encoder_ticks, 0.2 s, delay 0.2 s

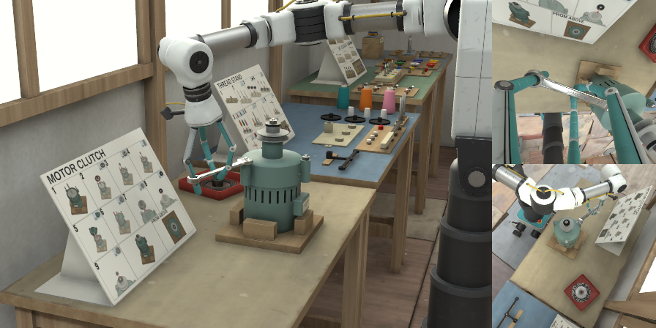R joints 85 11 -94 63 -97 98 -15, 565 -22 197, -11 -26 -96, -37 -89 28, 38, tips 0 -65 200, 6 2 199, -4 2 199. Torso joints 405. Base. Camera 59 1417 696, 28 -91 -29, -96 -29 1
3013,2176,973,2767,944,3162,1880,38,0,-65,200,6,2,199,-4,2,199,405,0,0,2048

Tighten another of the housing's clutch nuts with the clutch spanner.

3002,2164,995,2626,969,3171,1973,34,0,-65,200,2,2,197,1,2,197,405,0,0,2048
